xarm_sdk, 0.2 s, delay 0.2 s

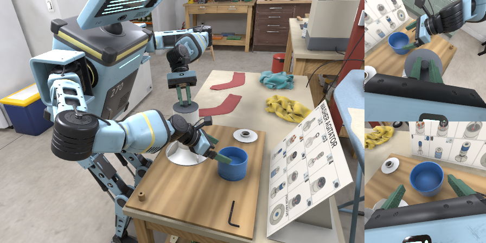R 575 -167 882, 66 43 -61, 54 -84 0, 110. L 417 -68 1008, 34 -66 -67, -90 -44 -2, 20. Camera 698 -890 1443, -29 81 -51, 95 31 -5
right.set_servo_cartesian([575.4, -166.9, 882.0, -179.8, -52.2, 32.8])
right.set_gripper_position(850)
left.set_servo_cartesian([416.6, -67.9, 1007.8, -178.4, -47.9, -65.4])
left.set_gripper_position(156)

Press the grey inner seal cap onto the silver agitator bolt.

right.set_servo_cartesian([580.3, -165.5, 865.1, -180.3, -51.8, 33.2])
left.set_servo_cartesian([415.7, -67.6, 1010.1, -178.4, -47.9, -65.4])
left.set_gripper_position(280)
